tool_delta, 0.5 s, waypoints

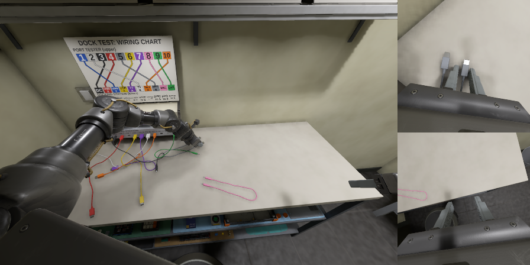R 504 408 207, -2 90 43, 100 -1 6, 50. L 4 636 580, 45 84 30, 55 0 -83, 24. Base. Camera 652, 0 69 73, 100 0 0

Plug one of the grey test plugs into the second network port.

R500500500 L500500500501501500476 B500500500
